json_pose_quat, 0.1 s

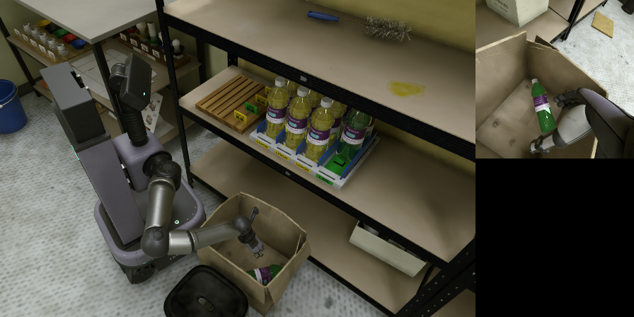R 252 -448 320, 16 50 -85, 21 -86 -47, 76, tips 13 -5 104, 18 84 105, 4 84 105, -10 84 102. Base. Camera -167 -947 1521, 39 55 -74, 82 -58 0
{"arm": {"position": [0.252, -0.448, 0.320], "rotation": [0.254, -0.959, -0.080, -0.102], "gripper": 0.076, "thumb": [0.013, -0.005, 0.104], "index": [0.018, 0.084, 0.105], "middle": [0.004, 0.084, 0.105], "ring": [-0.010, 0.084, 0.102]}, "base": [0.000, 0.000, 0.000]}

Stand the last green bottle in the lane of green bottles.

{"arm": {"position": [0.254, -0.454, 0.253], "rotation": [0.233, -0.970, -0.037, -0.064]}}
